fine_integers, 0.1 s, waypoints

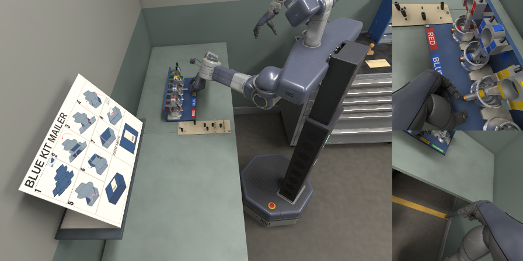R 421 -367 242, -23 -11 -97, 87 41 -26, 96, tips 15 -12 123, 21 106 124, 4 106 125, -13 107 122, -28 104 102. L 651 110 46, 73 9 -68, 54 -69 49, 13, tips 15 -27 124, 15 -66 126, 6 -44 73, -10 -41 64, -21 -40 59. Base. Camera -249 936 1074, 47 -43 -77, -75 -66 -9
42087,-36720,24235,-16010,-25164,3308,9600,1495,-1204,12306,2111,10566,12424,395,10633,12532,-1254,10669,12162,-2815,10436,10223,65116,11047,4599,24416,11040,11112,1295,1488,-2728,12405,1500,-6630,12584,648,-4415,7291,-976,-4130,6446,-2132,-3981,5861,0,0,0

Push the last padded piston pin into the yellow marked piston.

42121,-36655,24239,-15997,-25214,3357,9600,1492,-1200,12307,2113,10562,12425,393,10631,12533,-1256,10666,12164,-2816,10434,10224,66527,10953,5099,24388,11170,11127,1256,1471,-2725,12400,1488,-6602,12577,648,-4315,7391,-976,-4029,6593,-2132,-3881,5961,-7,5,1
